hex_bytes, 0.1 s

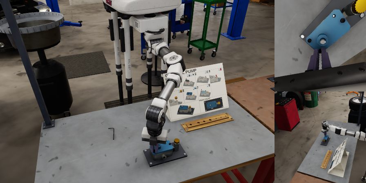R 58 790 680, 1 100 1, 97 -1 -24, 8. Base. Camera 872, -2 55 83, 100 3 0

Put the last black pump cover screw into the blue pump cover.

80080180080C7FAAD5FFF800800800
